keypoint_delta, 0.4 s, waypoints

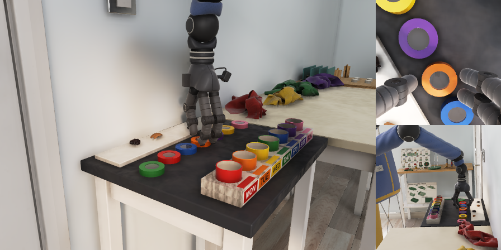R 34 242 760, 0 100 0, 43 0 -90, 56, tips 0 -40 176, 15 38 178, -15 38 178. Camera 274, 0 28 96, 100 -1 0

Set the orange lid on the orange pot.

R500508501506500489495501513t500506500i500493500m500493500
